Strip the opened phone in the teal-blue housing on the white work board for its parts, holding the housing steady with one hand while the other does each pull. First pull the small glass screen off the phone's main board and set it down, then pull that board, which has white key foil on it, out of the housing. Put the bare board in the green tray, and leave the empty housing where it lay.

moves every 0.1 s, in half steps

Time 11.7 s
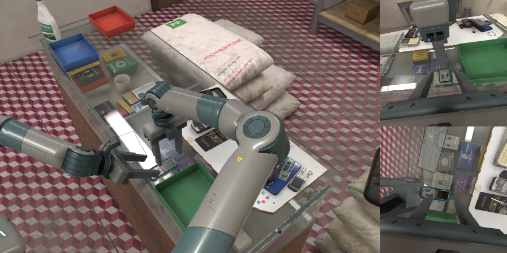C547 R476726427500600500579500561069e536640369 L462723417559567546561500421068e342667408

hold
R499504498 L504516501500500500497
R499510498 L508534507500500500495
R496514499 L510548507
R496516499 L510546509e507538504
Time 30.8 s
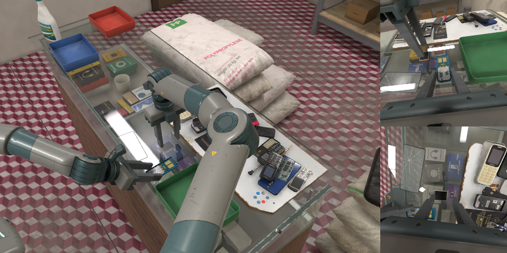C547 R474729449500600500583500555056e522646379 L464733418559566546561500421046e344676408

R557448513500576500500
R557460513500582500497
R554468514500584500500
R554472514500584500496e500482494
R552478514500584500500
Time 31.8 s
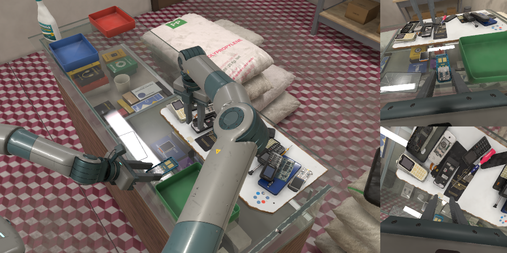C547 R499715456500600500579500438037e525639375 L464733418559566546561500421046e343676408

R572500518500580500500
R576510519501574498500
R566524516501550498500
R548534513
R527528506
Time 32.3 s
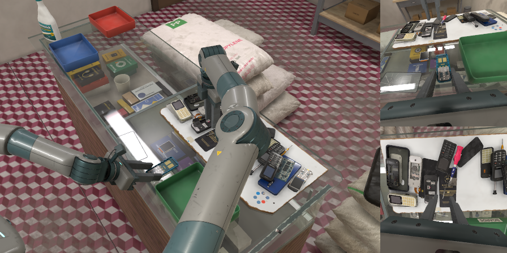C547 R513718460500600500543500410037e526643376 L464733418559566546561500421046e343676408

R512516502502502501500
hold
hold
hold
hold
R500524500498502499497
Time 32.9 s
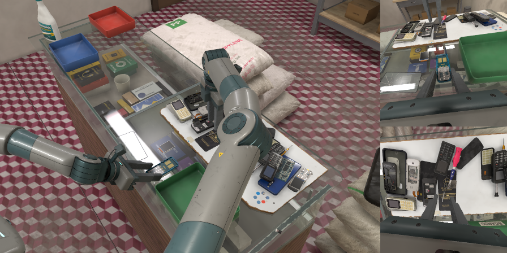C547 R515720460500600501542501409037e527644375 L464733418559566546561500421046e343676408

R500548500498504499500
R500562500
R501558498501504498497
R501546498
R501534498500502500497
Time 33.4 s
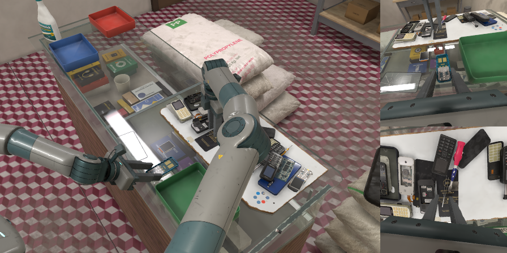C547 R515731460501600500539500408031e528650377 L464733418559566546561500421046e343676408

R499522498
R499510498500500500497
R499504498
R499504496500500500497
hold
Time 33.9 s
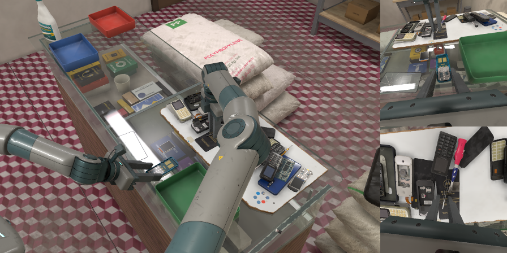C547 R515733461501600500539500408023e528651377 L464733418559566546561500421046e343676408

R501504496500500500497
hold
R501504498500500500497
hold
R501504498500500500497
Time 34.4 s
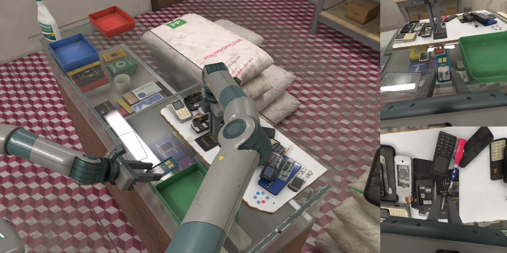C547 R515733460500600500539500408019e528651377 L464733418559566546561500421046e343676408

hold
R498504499500500500497
hold
R498504499500500500497
hold
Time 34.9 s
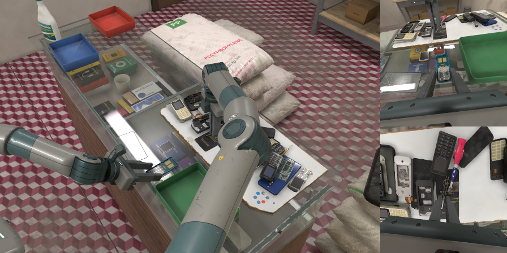C547 R515733460500600500539500408012e528651377 L464733418559566546561500421046e343676408

R501504498500500500497
hold
R501504498500500500497
hold
hold
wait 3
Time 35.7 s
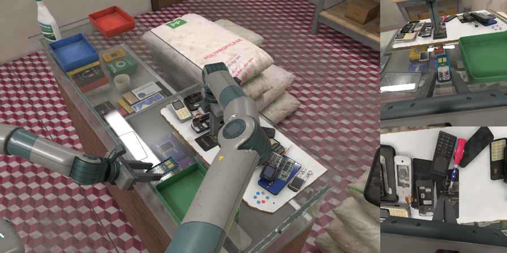C547 R515733460500600500539500408003e528651377 L464733418559566546561500421046e343676408

R492480493
R481454488500496500500e493468494
R463428478507482506500
R449420468511464512500
R445434462520446518500
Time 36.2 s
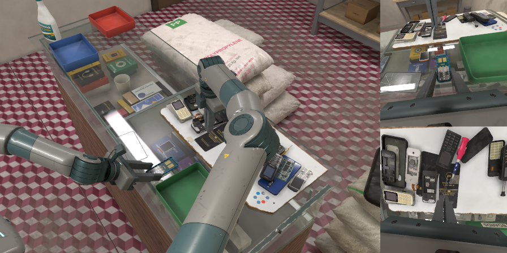C547 R508722457496600504550505414003e531643373 L464733418559566546561500421046e344676408

R445450462525434520500
R448464463529428521500
R450474466532424520500
R452480467537424517500
R452486467539426516500
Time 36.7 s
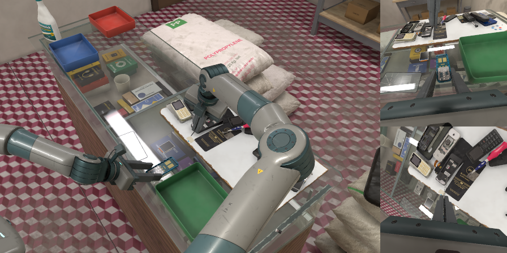C547 R497716449476595519584530456003e547642360 L464733418559566546561500421046e343676408

R452490467544428513500
R452494467545430509500e561540450
R452498467550432509500e556544452
R452502465550434507500
R453508463555436504500
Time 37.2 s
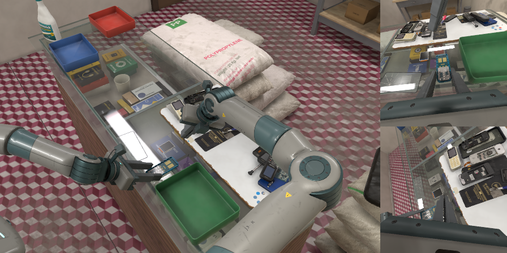C547 R487716442457584534590540515003e561650349 L464733418559566546561500421046e343676408

R453516461556438502500
R451526460556444500500
R455538463552450499500
R465546471538466499500
R477546480
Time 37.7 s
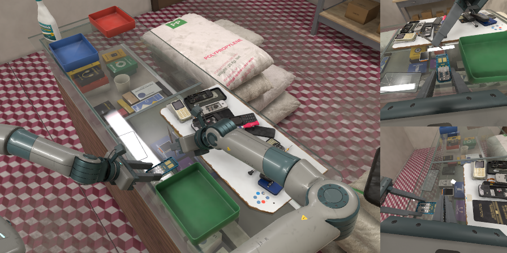C547 R479723435443569544577526558003e570663340 L464733418559566546561500421046e343676408

R489532488
hold
hold
hold
hold
R494508498
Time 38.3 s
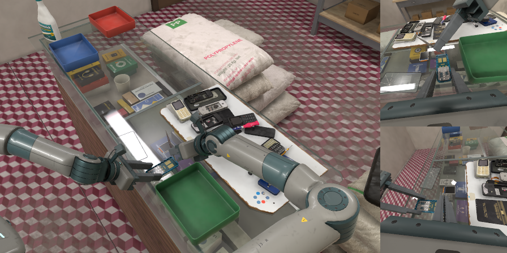C547 R478726434442569544576526560003e571665340 L464733418559566546561500421046e343676408

R492514498
R494518498
R500514500502502501500
R504510501
R506506502
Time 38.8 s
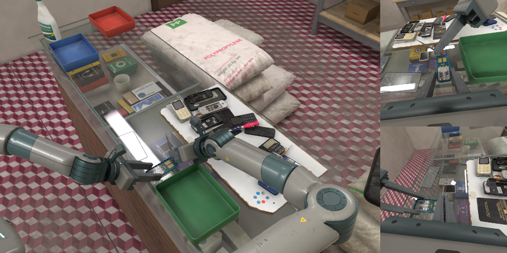C547 R478729434442568545576526559003e571667340 L464733418559566546561500421046e343676408

R505504504
R503502503
R502502501
R502502499
hold
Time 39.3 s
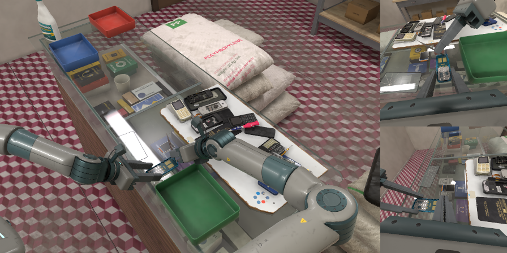C547 R478730435442568545576526559003e571668340 L464733418559566546561500421046e343676408

hold
hold
R500502500493508504500e496492505
R502502501486516511500
R502504499481522513500
R505506497481522515500
